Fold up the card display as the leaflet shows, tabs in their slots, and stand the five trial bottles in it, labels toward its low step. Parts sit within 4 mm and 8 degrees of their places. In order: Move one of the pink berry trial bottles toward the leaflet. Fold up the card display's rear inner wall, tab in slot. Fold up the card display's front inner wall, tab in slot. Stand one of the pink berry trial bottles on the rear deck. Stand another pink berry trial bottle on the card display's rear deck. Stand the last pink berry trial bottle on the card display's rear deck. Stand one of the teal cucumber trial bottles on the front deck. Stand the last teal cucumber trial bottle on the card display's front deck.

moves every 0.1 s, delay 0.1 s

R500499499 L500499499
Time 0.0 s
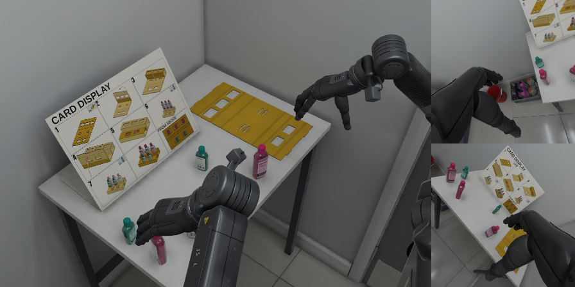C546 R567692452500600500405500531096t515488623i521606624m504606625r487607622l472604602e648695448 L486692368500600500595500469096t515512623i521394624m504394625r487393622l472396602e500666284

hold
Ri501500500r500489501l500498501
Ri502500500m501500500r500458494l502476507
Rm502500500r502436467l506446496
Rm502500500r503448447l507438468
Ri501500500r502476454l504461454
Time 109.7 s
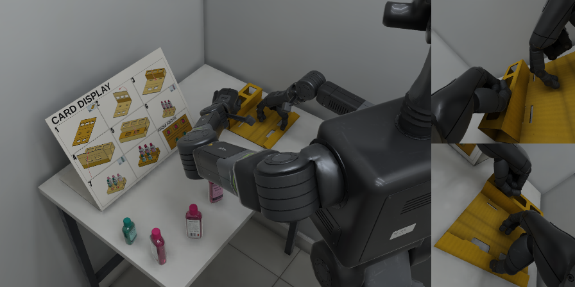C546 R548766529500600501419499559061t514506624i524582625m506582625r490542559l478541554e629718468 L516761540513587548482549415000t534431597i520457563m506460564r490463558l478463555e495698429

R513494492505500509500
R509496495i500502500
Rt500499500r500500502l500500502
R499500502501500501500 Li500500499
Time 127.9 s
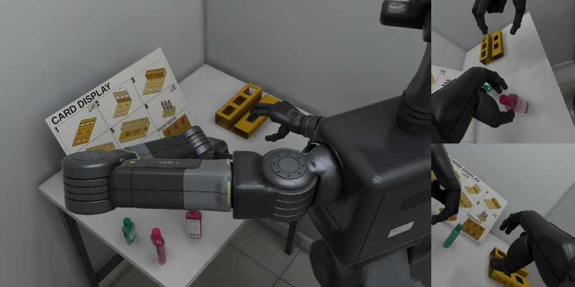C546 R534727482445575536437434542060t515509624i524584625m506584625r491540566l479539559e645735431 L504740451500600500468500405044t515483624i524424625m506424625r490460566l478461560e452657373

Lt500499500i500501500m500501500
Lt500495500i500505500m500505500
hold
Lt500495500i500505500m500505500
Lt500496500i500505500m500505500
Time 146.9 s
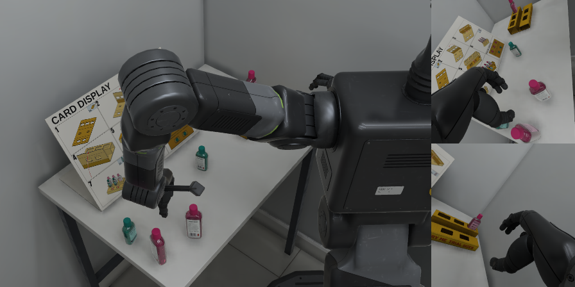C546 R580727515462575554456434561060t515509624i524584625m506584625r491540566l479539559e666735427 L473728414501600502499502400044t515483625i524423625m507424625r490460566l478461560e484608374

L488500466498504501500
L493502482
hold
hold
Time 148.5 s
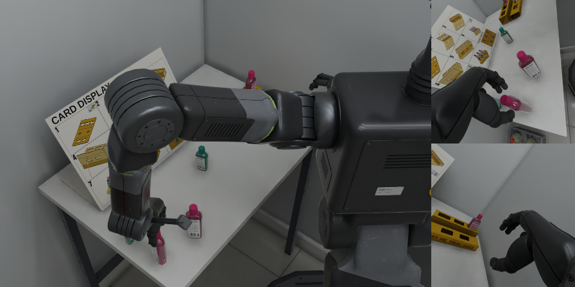C546 R580727515462575554456434561060t515509624i524584625m506584625r491540566l479539559e666735428 L468739403500600500494500400044t515483625i524423625m507424625r490460566l478461560e478616374

Lt500493500i500505500m500505500
hold
Li500505500m500505500
Lt500495500i500505500m500505500
Lt500496500i500505500m500505500
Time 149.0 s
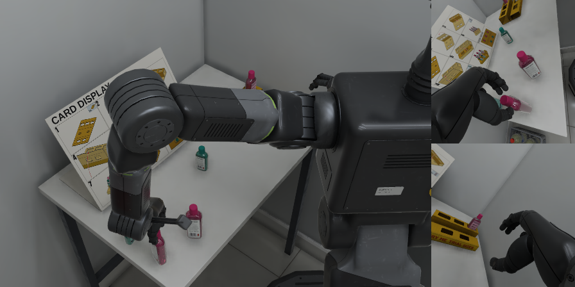C546 R580727515462575554456434561060t515509624i524584625m506584625r491540566l479539559e666735428 L468739403500600500494500400034t515477625i524428625m507428625r490460566l478461560e478616374

Lt500496500i500505500m500505500
Lt500495500i500505500m500505500
Lt500495500i500505500m500505500
Lt499495500i500505500m500505500
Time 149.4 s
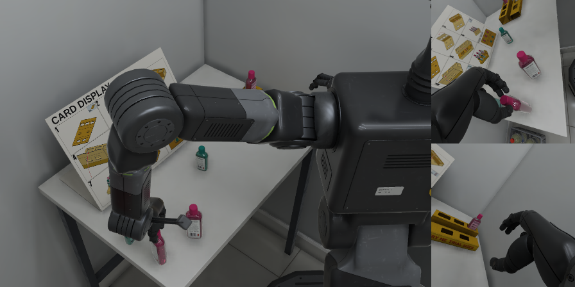C546 R580727515462575554456434561060t515509624i524584625m506584625r491540566l479539559e666735428 L468739403500600500494500400023t516472625i524434625m507434625r490460566l478461560e478616374

Lt499495500i500505500m500505500
Lt499500500i500505500m500501500
Lt500496499i499501500m500502499
Lt501491497i499502499m499503498r500500499l501500499
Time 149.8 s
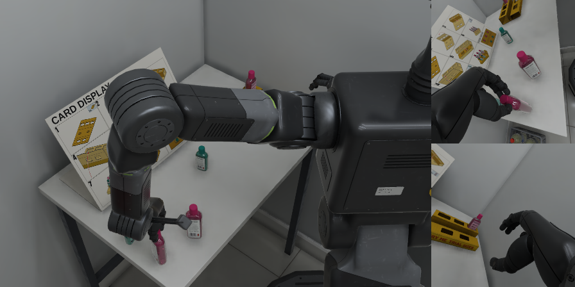C546 R580727515462575554456434561060t515509624i524584625m506584625r490540566l479539559e666735428 L468739403500600500494500400017t515470625i524439626m507438626r490460566l478461560e478616374

Lt502486496i499503499m499505498r500500497l501500497
Lt502486496i499505498m499506498
Li499506498r500500497
Lt501488497r500500497l501500497
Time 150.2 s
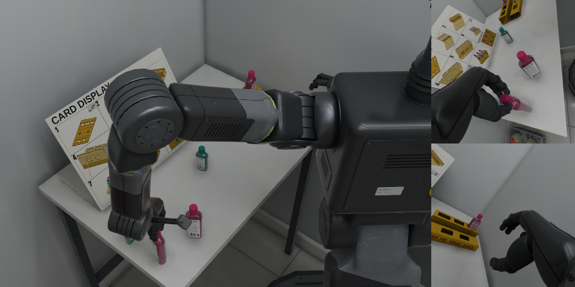C546 R580727515462575554456434561060t515509624i524584625m506584625r490540566l479539559e666735428 L468739403500600500494500400015t515468624i524438626m506438625r490460564l479461557e478616374

hold
Lr500500497
Lr500500497l500500498
hold
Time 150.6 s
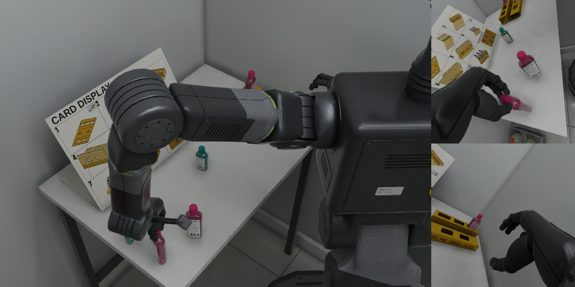C546 R580727515462575554456434561060t515509624i524584625m506584625r491540566l479539559e666735428 L468739403500600500494500400015t515468625i524439625m506439626r490460560l480461555e478616374

Lr500499497l500499498
L500499502
hold
L501499502t500488496r499499499l500499499
hold
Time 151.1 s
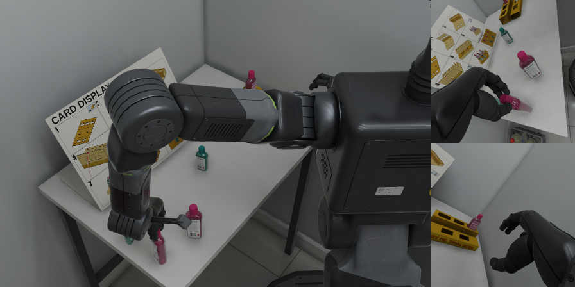C546 R580727515462575554456434561060t515509624i524584625m506584625r491540566l479539559e666735428 L468739403500600500494500400015t515468625i524439625m506438626r491459557l479460552e478616374

hold
L501486513500502500500r500499499l500499499
L502474527500503500500
L508477542499506500500
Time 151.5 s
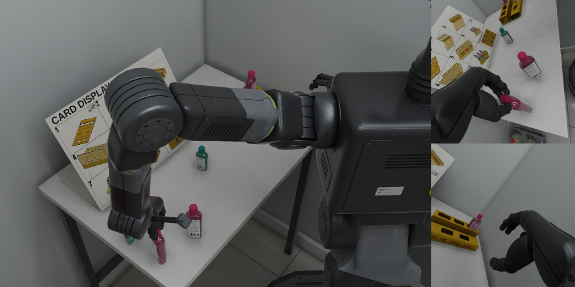C546 R580727514462575554456434561060t515509624i524584625m506584625r491540566l479539559e666735428 L468738405500600500493500400015t515468624i524439625m506438626r490458557l479459551e478615375

L516489551500509500500
L522498555500510500500
L526500553500510500500
L529500551500509500500
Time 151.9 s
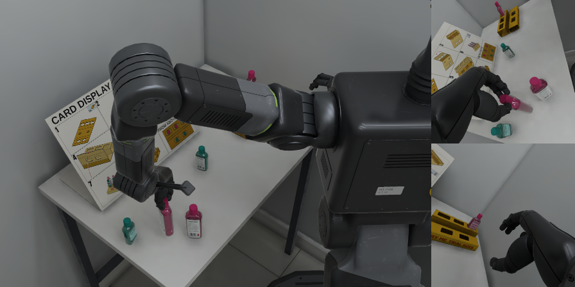C546 R580727515462575554456434561060t515509624i524584625m506584625r491540566l479539559e666735428 L473733423500600499483499402015t515468624i524439625m506438626r490458556l478458551e478611382

L532498549501509500500
L533497549501509500500
L534496549501509500500
L534495549500509500500
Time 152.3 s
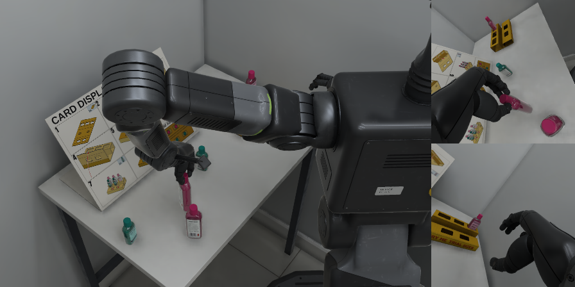C546 R580727514462575554456434561060t515509624i524584625m506584625r491540566l479539559e666735427 L484733443500600499470499405015t515468624i524439625m506438626r490458556l478458551e472616386

L534494549500509500500
L534493549500510500500
L533492548501510500500
L532491549501510500500e489517539
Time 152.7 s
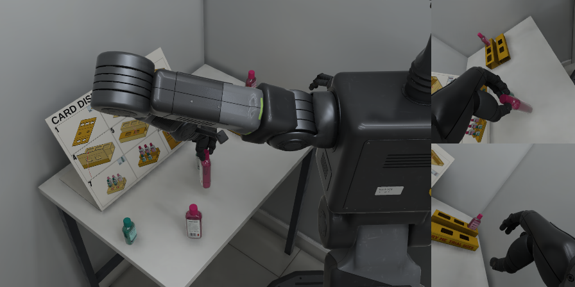C546 R580727515462575554456434561060t515509624i524584625m506584625r491540566l479539559e666735427 L498731463500600498458499409015t515468624i524439625m506438626r490458556l478458551e466623398

L531490551501510500500e488529532
L529490549501510500500
L527490545501510500500
L522490541502508500500t500489497i499506498m500507497r500499500
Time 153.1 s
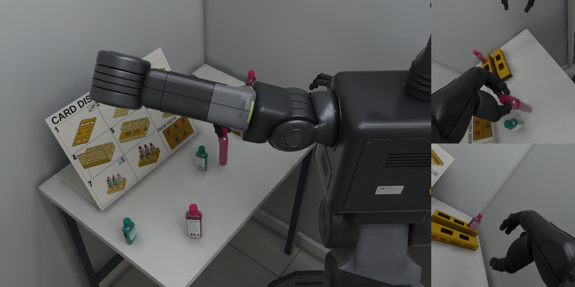C546 R580727515462575554456434561060t515509624i524584625m506584625r491540566l479539559e666735427 L509728482500600498446498416015t515468624i524439625m506438626r490458556l478458551e461634411

L516491535501507500500e497602500
L513493530501506500500e508596507
L516493531501507500500e515575522
L517493538500509500500e522561538
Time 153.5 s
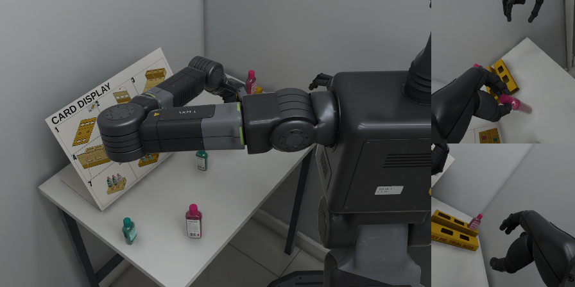C546 R580727515462575554456434561060t515509624i524584625m506584625r491540566l479539559e666735427 L516726496500600499437499422015t514468624i524439625m506439625r490457556l478458551e459670413

L518492549500512500500
L517492556500515500500
L514493557500516500500
L510493557501517500500
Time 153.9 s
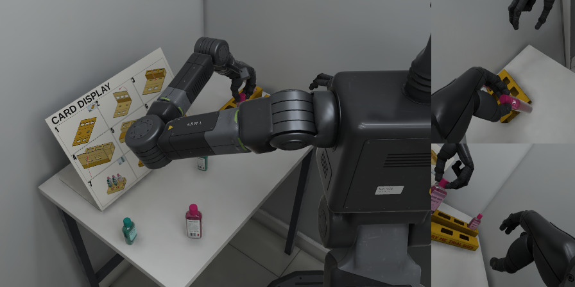C546 R580727515462575554456434561060t515509624i524584625m506584625r491540566l479539559e666735427 L522723514500600499426499433015t514468624i524439625m506439625r490457556l478458551e470691433

L506495555501518500500
L501497550501519500500
L497501544501519500500
L495505536501517501500
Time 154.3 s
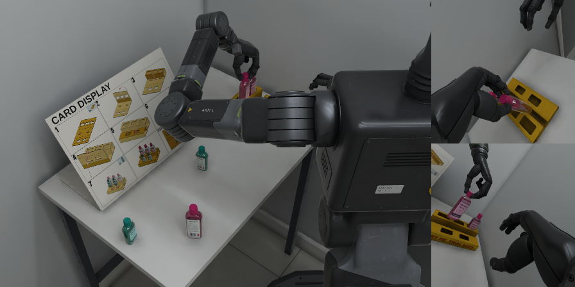C546 R580727515462575554456434561060t515509624i524584625m506584625r491540566l479539559e666735427 L524722536501600499411500454015t514468624i524439625m506439625r490457556l478458551e483693457

L494508527501514501500
L495506515501509501500
L498502505
hold
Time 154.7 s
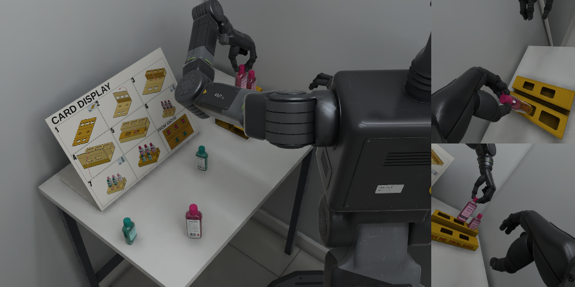C546 R580728515462575553456434561060t515509624i524584625m506584625r491540566l479539559e666735427 L522725548500600499404500473015t514468624i524439625m506439625r490457556l478458551e493688470

hold
hold
hold
hold
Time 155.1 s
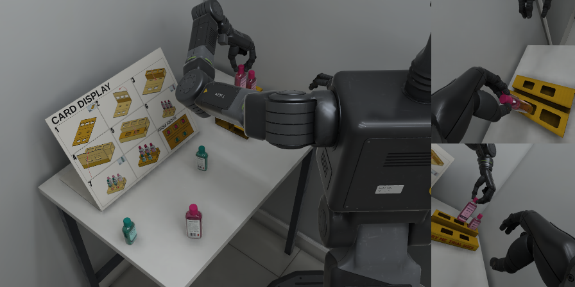C546 R580727515462575553456434561060t515509624i524584625m506584625r491540566l479539559e666735427 L522725548500600500404500473015t514468624i524439625m506439625r490457556l478458551e493688470

L502498498
hold
L501498498
hold
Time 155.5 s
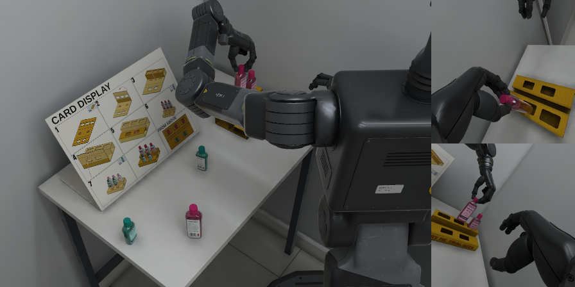C546 R580728515462575553456434561060t515509624i524584625m506584625r491540566l479539559e666735427 L522725548500600500404500473015t514468624i524439625m506439625r490457556l478458551e493688470

hold
hold
L501500498500500499500
L501502496499499499500
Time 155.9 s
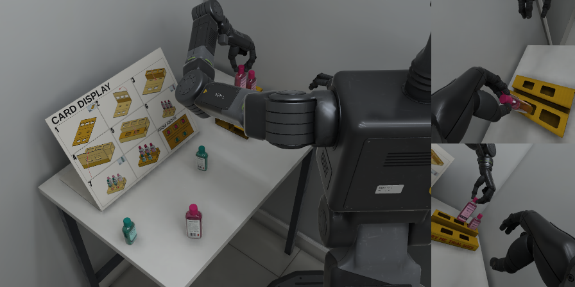C546 R580727515462575553456434561060t515509624i524584625m506584625r491540566l479539559e666735427 L522725548500600500404500473015t514468624i524439625m506439625r490457556l478458551e493688470

L501504496499499499500
L502504497500499499500
L502504498
L501504499
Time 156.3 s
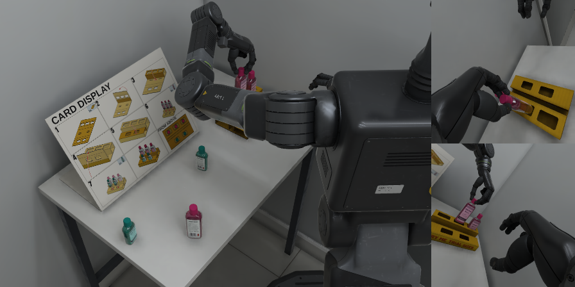C546 R580727515462575553456434561060t515509624i524584625m506584625r491540566l479539559e666735427 L522727547501600499404501472015t514468624i524439625m506439625r490457556l478458551e493690469

L501504499
L501504499
L502503499t502488497i499506498
hold
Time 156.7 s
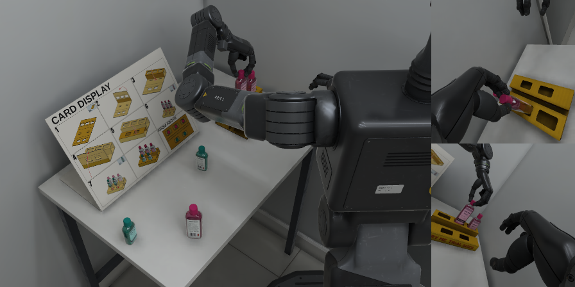C546 R580727515462575553456434561060t515509624i524584625m506584625r491540566l479539559e666735427 L522729547502600499404501472015t514468624i524439625m506439625r490457556l478458551e493691468

hold
L501498499
hold
L501500499
L501507499
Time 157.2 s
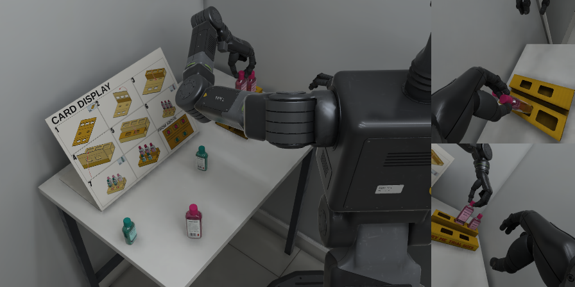C546 R580727515462575553456434561060t515509624i524584625m506584625r491540566l479539559e666735427 L522730547502600499404501472015t515468625i524439625m506439625r490457556l478458551e493691468

L501515499
L502518499
L502517499
L501511498
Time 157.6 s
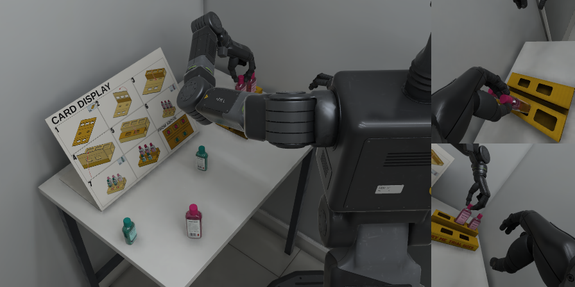C546 R580727515462575553456434561060t515509624i524584625m506584625r491540566l479539559e666735427 L522735547502600499404501472015t515468625i524439625m506439625r490457556l478458551e494693468

L501506498t500491497i499505498m500504498
L501501499t500497499i500502499m500501499
Lt500501500i500499500m500499500
Lt500501500i500498500m500499500
